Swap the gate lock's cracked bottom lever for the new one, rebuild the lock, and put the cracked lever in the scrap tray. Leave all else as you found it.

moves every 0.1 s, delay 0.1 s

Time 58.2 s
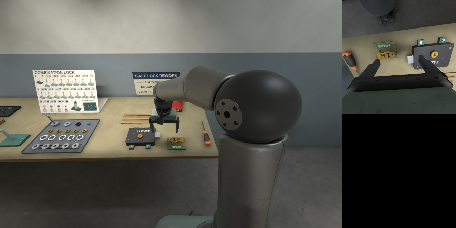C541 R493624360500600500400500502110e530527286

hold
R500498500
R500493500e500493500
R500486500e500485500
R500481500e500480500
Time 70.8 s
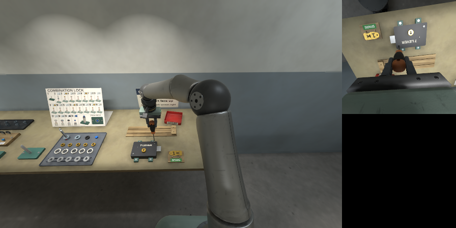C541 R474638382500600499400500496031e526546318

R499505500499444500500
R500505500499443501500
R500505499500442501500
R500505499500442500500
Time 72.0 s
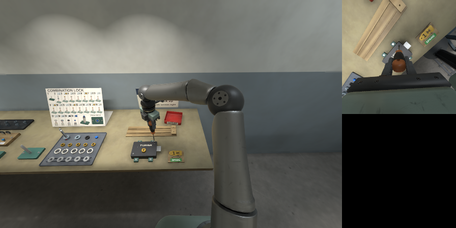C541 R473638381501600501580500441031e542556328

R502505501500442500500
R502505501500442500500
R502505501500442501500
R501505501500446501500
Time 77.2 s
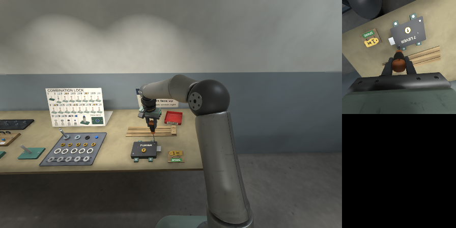C541 R474638382500600498400500501031e526546318

R499505500500440500500
R499505500500439500500
R499505500500439501500
R500505500499440501500e516510512
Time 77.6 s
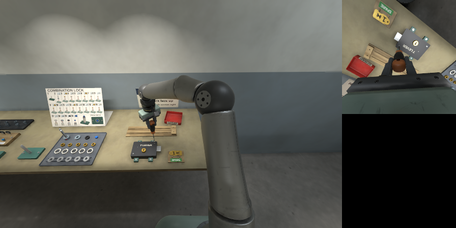C541 R473638382502600499428501430031e529548320

R499505500500440500500e517510513
R500505499500439501500
R501505499499440501500
R501505499499440500500
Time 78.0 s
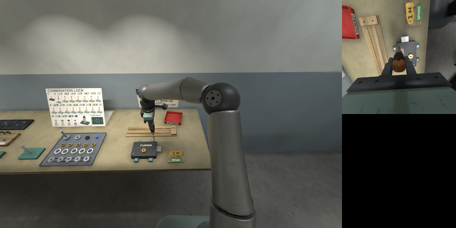C541 R473638382502600501521500402031e537552325

R500505499500440500500
R501505500499439500500e518515512
R502505500499439500500e519518513
R502505500499440501500
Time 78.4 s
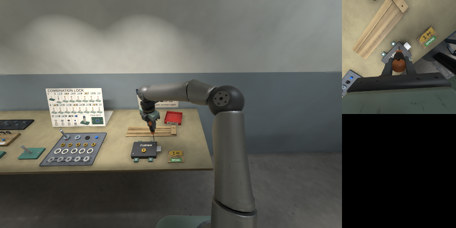C541 R473638381502600502584500446031e542555328

R502505500499440501500
R502505501499440500500
R502505501500440500500
R502505501500444500500e514520512
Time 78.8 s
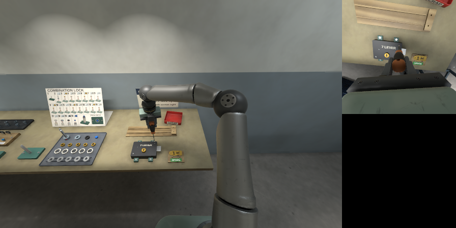C541 R474638381499600502591500542031e550563333

R502505501500465500500
R501505501499487500500
R501505501
R501505501500499500500
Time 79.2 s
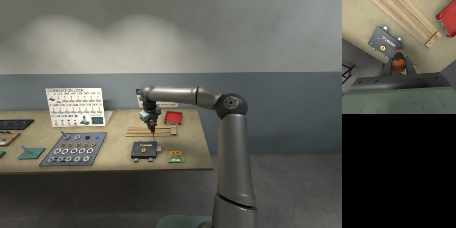C541 R474638381499600501574500568031e552567335

hold
hold
R500499501500502500500
R500494501500506500500
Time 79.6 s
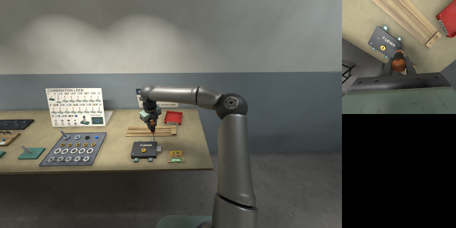C541 R474638381499600501574500567031e552566335

R500493500500517500500
R499496499500529500500
R499500500500542500500
R499500501500553500500e490486492
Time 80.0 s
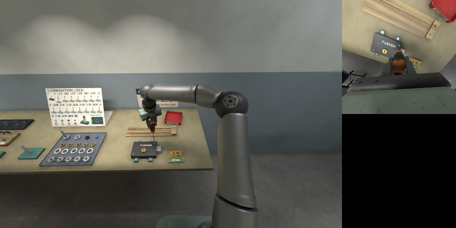C541 R474636381499600501592500539031e550563333

R500500500500558500500
R499500500500559500500
R499499500500559500500
R499499501500558500500e486489491
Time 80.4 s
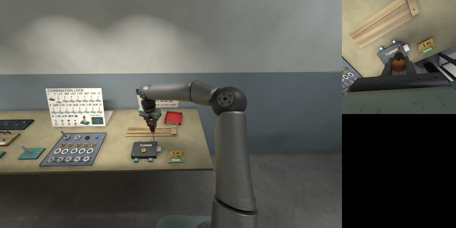C541 R473637381500600501589500454031e545557329

R500500501500558500500
R500500501500559499500
R499499501500559499500
R500500501500558500500e488494493
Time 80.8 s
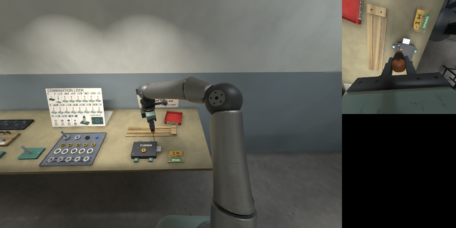C541 R473637381502600500519500402031e538552325

R501500501500558500500
R501500501500559500500
R500500500500559500500
R501500501500559500500
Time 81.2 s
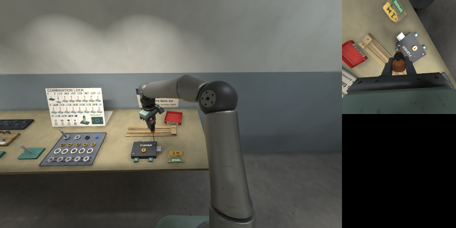C541 R473637382501600499436500424031e532549321

R501499501500558500500
R501500500500558500500e491495493
R501500499500558500500
R501500499500559500500
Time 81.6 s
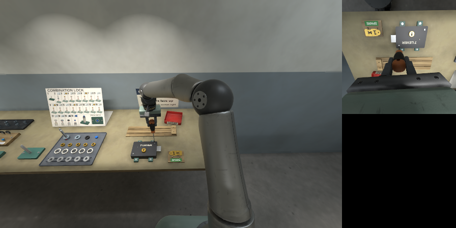C541 R474637382500600498401500513031e526545316

R500499499500559500500
R501500500500558500500
R501500500500558500500
R500500499500559500500
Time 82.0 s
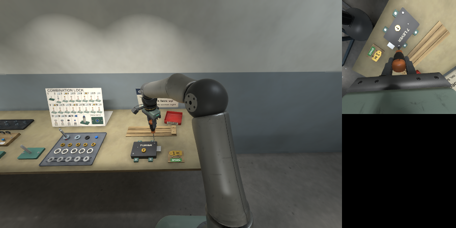C541 R474637382498600499439500579031e522544313

R500500498500559500500e491496492
R500500499500559500500
R501499500500559500500
R499500499500556500500
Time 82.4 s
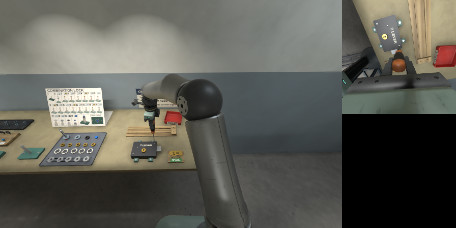C541 R474637381498600500524500597031e517542309

R500505499500543500500
R500510499500523500500
R500508500500488499500
R500505501500457499500
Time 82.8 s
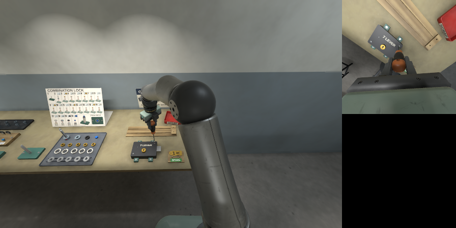C541 R474638381498600502561500579031e513542308

R501505501500443500500
R501505501500440500500e517504512
R500505501500439500500
R501505502500440500500
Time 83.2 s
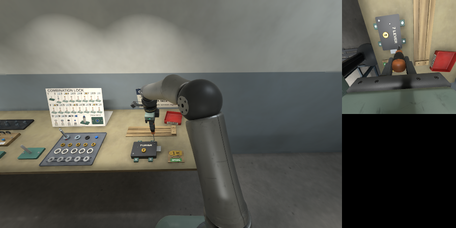C541 R474638381498600500490500600031e517542311

R500505502500440500500
R500505502500439500500
R500505501500439500500
R500505501500440501500
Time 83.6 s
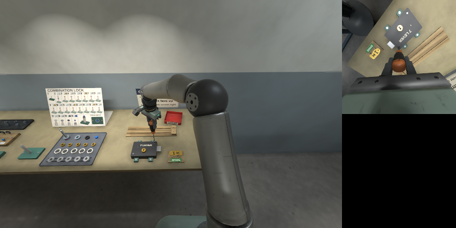C541 R474638382499600498416500554031e523544315

R499505501500440500500e514508512
R499505501500440500500
R499505501500440501500
R499505500500440501500
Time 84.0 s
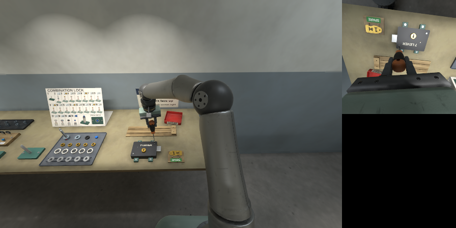C541 R473638382501600498409500458031e529548320

R499505500500439501500
R499505500500439501500e516509512
R499505500500440501500e517510512
R500505500500440501500
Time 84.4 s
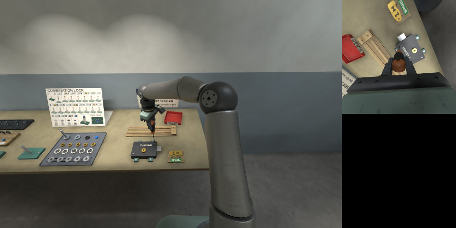C541 R473638382502600500476500403031e535551324

R500505499500440501500
R500505499500439501500
R500505500499439500500e517514512
R500505500499440500500e518516513
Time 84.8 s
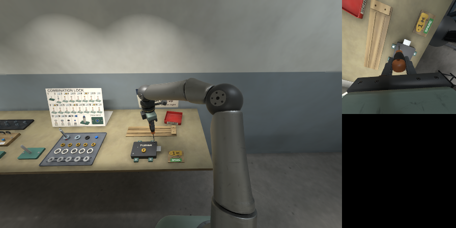C541 R473638381502600502552501415031e539553326

R501505500499440501500e518516512
R502505500499439501500e518516511
R501505500499440500500e517518512
R501505500500440500500
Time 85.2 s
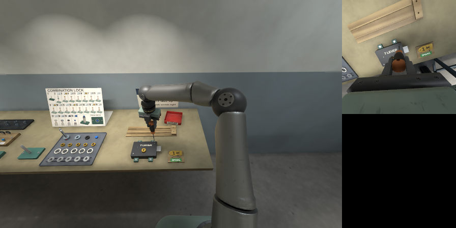C541 R473638381500600502599500488031e546559330

R502505500499440501500
R502505501499444501500
R501505501499465500500
R500505501500487500500
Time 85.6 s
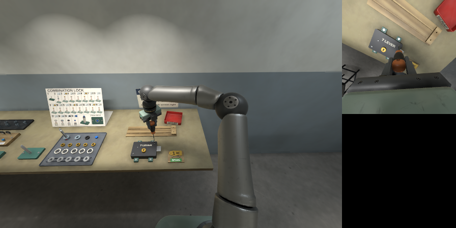C541 R474638381499600502577500564031e551566334

hold
hold
R501499501500502500500
R500494501500506501500
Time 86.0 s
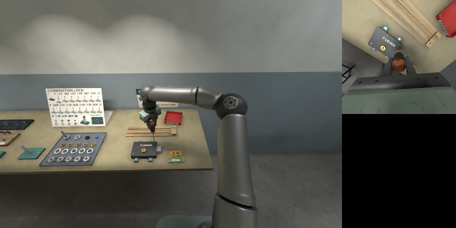C541 R474638381499600502574500567031e552566335

R500493500500517501500e499495497
R500496500500529500500e496493496
R499500500500542500500
R499500500500553500500
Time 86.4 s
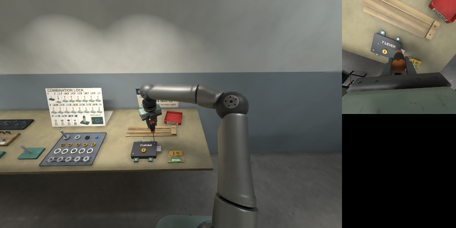C541 R474636381499600502592501539031e551564333

R499500500500558500500
R499500501500559500500e486486491
R499499501500558500500
R500499501500558500500
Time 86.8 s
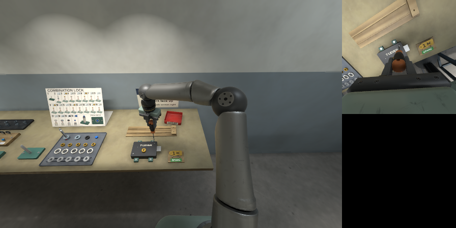C541 R473637381500600502589501454031e545557329

R500500500500559500500
R500500501500559500500e486491492
R500500501500558500500
R500500501499558500500
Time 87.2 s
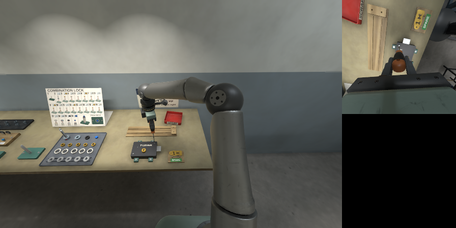C541 R473636382502600501520500402031e539552325

R500499500499559500500
R500500501500559500500e488494493
R501500501500559500500
R501500500500559500500
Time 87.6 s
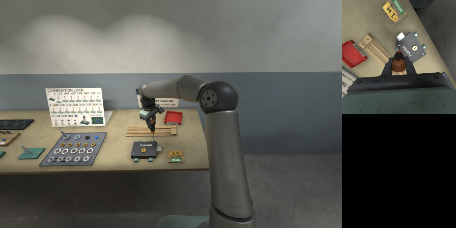C541 R473636382501600499436500423031e533549322

R501499500500558500500
R501500499500558500500
R501500500500559500500e490495493
R501500499499559500500
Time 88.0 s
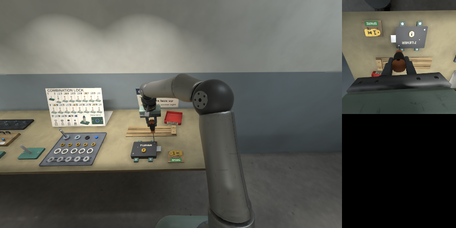C541 R474636382499600498401500514031e526545317

R501499500500558500500
R500499499500558500500
R500500499500559500500
R500500500500559500500
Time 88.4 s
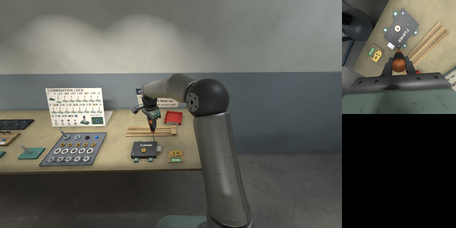C541 R474636382498600499449500586031e521543312

R500500499500558500500
R500500499500558500500e491497493
R500500499500559500500
R500501500500556500500
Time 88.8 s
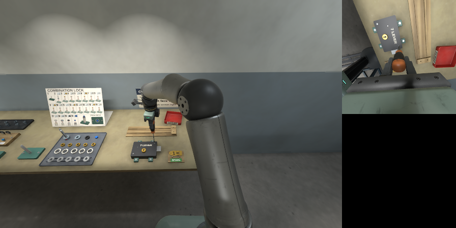C541 R474637381497600501535500594031e516542309

R499505499500542500500
R500509499500523500500
R501507500500489500500
R500505501500457499500
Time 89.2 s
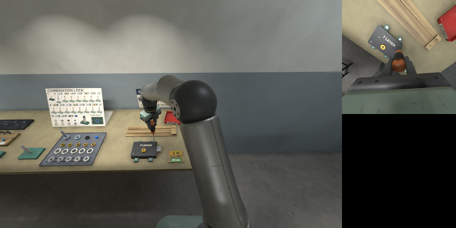C541 R474638381498600502567500574031e513542308

R500505501500443499500
R501505501500440500500
R501505501500440500500e516505513
R500505502500440500500
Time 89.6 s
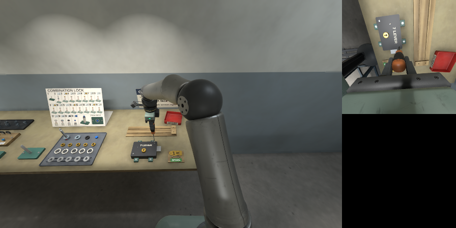C541 R474638381498600500479500598031e519543312

R500505502500440500500
R500505502500440500500
R500505501500439501500
R500505501500439501500
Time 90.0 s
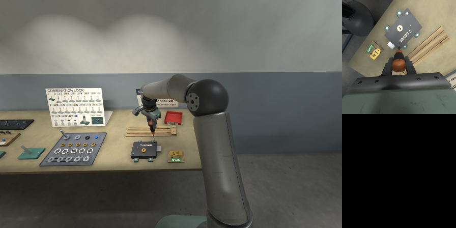C541 R474638382499600498416501554031e523545315

R499505501501440501500
R499505501500440500500e514509512
R499505501500440501500
R499505501500439501500
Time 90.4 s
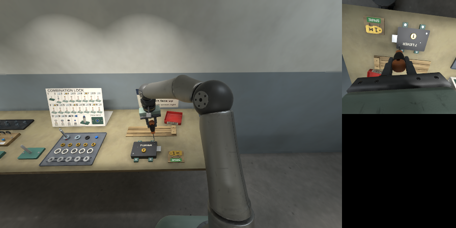C541 R474638382502600498405501468031e528547319

R499505500500439501500
R499505500500440501500
R499505500500440501500e517510511
R499505500500439501500
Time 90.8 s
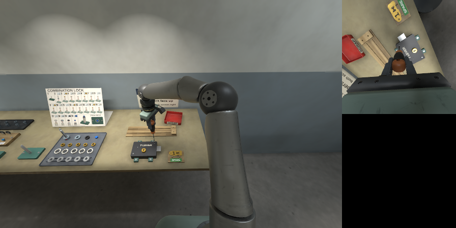C541 R473638382503600500477501403031e535551324

R500505500499440501500
R500505500499440501500
R500505499499440501500
R500505499499440501500e518515512
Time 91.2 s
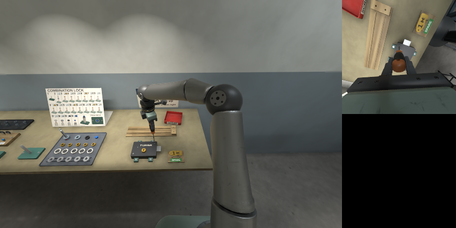C541 R473638381502600502561500421031e541555327

R501505499499439501500e519517513
R501505500499440501500e518517513
R501505500499440501500e517518512
R501505500499440500500e515520512
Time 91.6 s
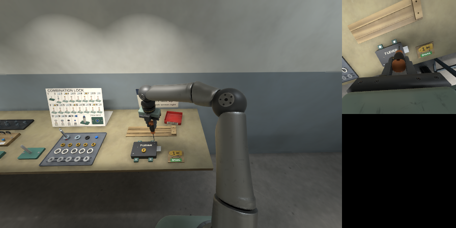C541 R473638381500600503599500487031e546559331

R501505500499440500500e515520512
R502505501499444500500e513519511
R502505501499464501500
hold
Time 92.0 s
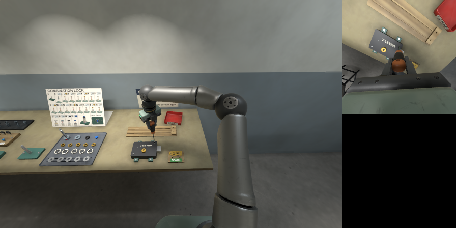C541 R474638381499600502577500564031e551567335

R500505500500497500500
hold
hold
R501499501500502500500
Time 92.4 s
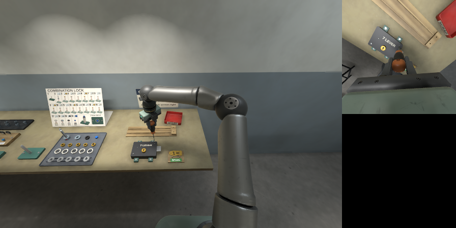C541 R474638381498600502573500568031e552567336

R500494501500506500500
R500493501500517501500
R499497500500529500500
R500500500500543500500
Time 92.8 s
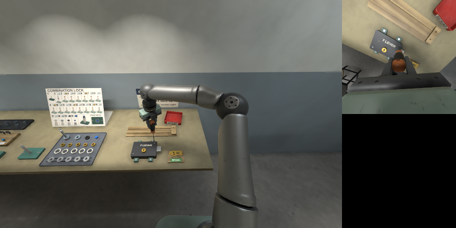C541 R474636381499600502589500547031e551564334

R499500500500553500500e490486492
R500499500500557500500
R499500501500559500500
R499499501500559500500
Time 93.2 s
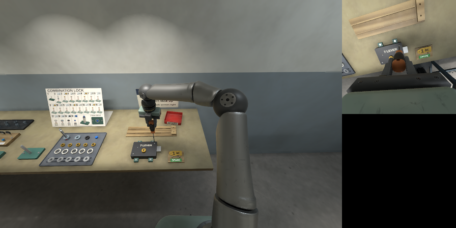C541 R473637381500600502597500475031e547560331

R500499501500558500500e486489491
R500500501500559500500
R500500500500559500500
R500500500500558500500
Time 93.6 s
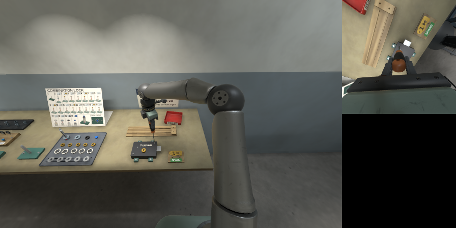C541 R473636382502600501530500405031e539553325

R501500501500558500500e488493493
R500500501500558500500
R500500500499559500500
R500499500500559500500
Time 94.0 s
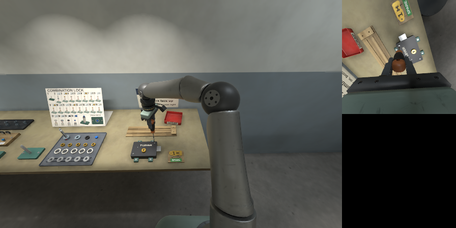C541 R473636382502600499455500411031e535550323

R501500500500559500500
R501500500500558500500e491494493
R501500500500558500500
R501500500500559500500
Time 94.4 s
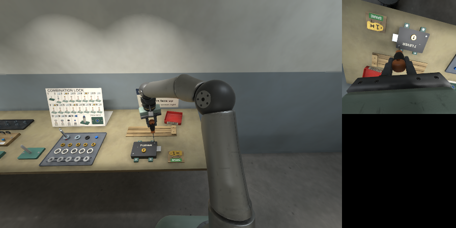C541 R474636382500600498402500480031e529547319

R500499499500559500500
R500500499500558500500
R500500499500558500500
R500500499500559500500e491496492
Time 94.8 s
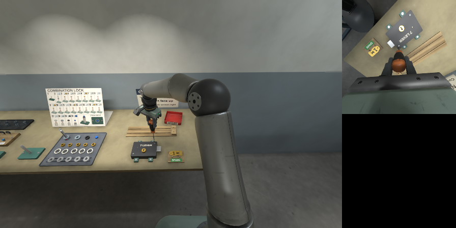C541 R474637382498600498431500572031e523544314

R500499500500559500500
R501499500500559500500
R500500499500559500500
R500500499500558500500
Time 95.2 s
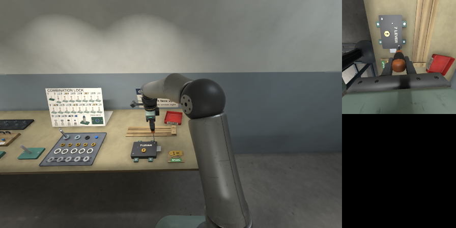C541 R474636381498600500514500599031e518542310

R499500499500556500500
R499505499500543500500
R500510500500523500500
R501508501500488500500
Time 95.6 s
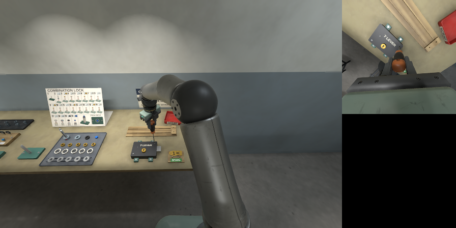C541 R474638381498600502569500572032e513542308

R500505500500457500500e512503509
R500505501500443500500e516504511
R501505501500440500500e515504512
R501505501500439500500
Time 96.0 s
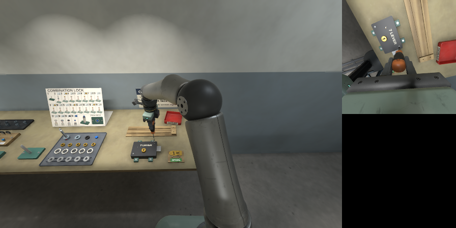C541 R474638381498600500512500599031e517542310

R501505501500440500500
R500505501500440500500
R500505501500440500500
R500505501500439501500
